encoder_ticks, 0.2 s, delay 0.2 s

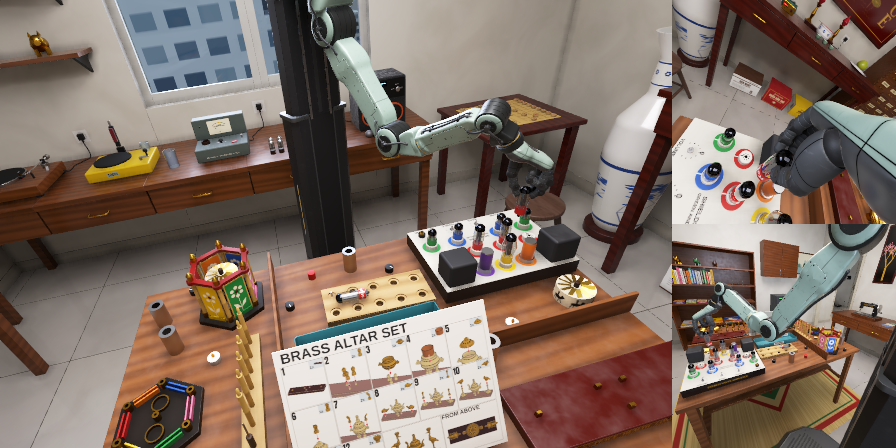R joints -8 32 86 25 -90 -37, 704 199 258, 0 -1 -100, 63 78 -1, 20, tips 20 37 148, 31 76 150, 7 77 149, -13 52 68. Torso joints 718. Base. Camera 1174 -711 818, -71 42 -56, 56 82 -10
1960,2415,3028,2330,1028,1628,20,20,37,148,31,76,150,7,77,149,-13,52,68,718,0,0,2048

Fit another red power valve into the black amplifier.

1908,2437,2847,2349,1167,1542,6,23,72,134,28,58,143,7,59,141,-13,52,68,718,0,0,2048
